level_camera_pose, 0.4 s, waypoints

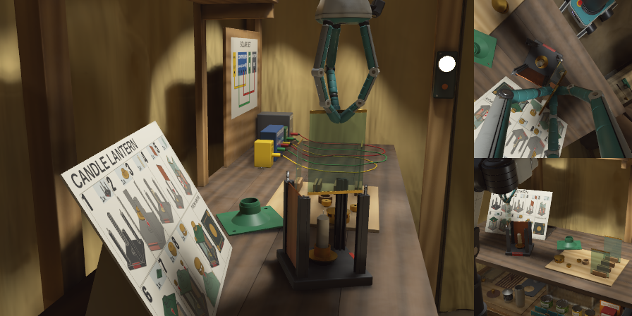R 162 106 782, 0 100 0, 12 0 -99, 0, tips 0 -7 199, 4 3 198, -4 3 199. Camera 402, 0 22 98, 100 0 0
R541526446500600500512500401000t500500500i500500500m500500500

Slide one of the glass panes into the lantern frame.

R541529445500600500512500401029t499522491i479482488m523481486
